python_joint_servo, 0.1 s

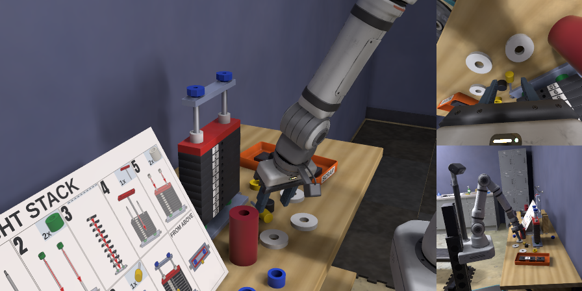R joints 3 10 144 -62 20 108, 417 -84 876, 25 -32 -91, 79 61 0, 50. Torso joints 439. Camera 347 801 1378, 19 -90 -39, -98 -21 0
arm.servo_j([0.045, 0.171, 2.517, -1.083, 0.354, 1.876])
arm.gripper.move(0.050)
torso.move(0.439)

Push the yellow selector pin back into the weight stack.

arm.servo_j([0.072, 0.257, 2.503, -1.285, 0.319, 2.072])
